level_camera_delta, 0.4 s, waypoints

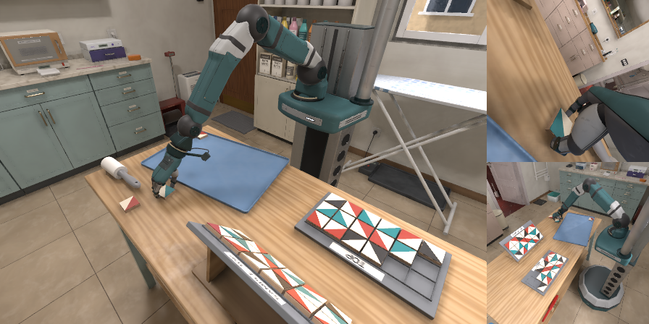R -269 537 593, -24 96 16, -56 0 -83, 30, tips 15 15 124, 15 76 126, 6 43 70. Base. Camera 554, 0 58 82, 100 1 0

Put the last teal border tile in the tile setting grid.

R499500501486528484484t500504500i500496500m500500500 B501500500
